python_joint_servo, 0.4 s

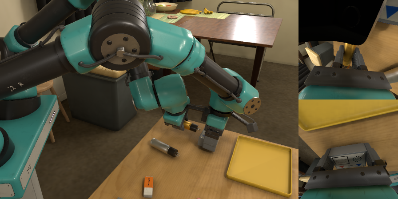R joints -1 59 72 159 -56 47, 714 -114 24, -8 4 -100, -52 -85 1, 80. L joints -32 59 104 -66 54 53, 622 -40 41, 26 44 -86, -48 -72 -51, 25. Camera 456 -765 529, 7 88 -48, 100 -8 0
right.servo_j([-0.024, 1.033, 1.257, 2.774, -0.979, 0.814])
right.gripper.move(0.080)
left.servo_j([-0.557, 1.036, 1.807, -1.144, 0.948, 0.932])
left.gripper.move(0.025)

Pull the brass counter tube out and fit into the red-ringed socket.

right.gripper.move(0.068)
left.servo_j([-0.562, 1.082, 1.856, -1.407, 1.091, 1.132])
left.gripper.move(0.014)
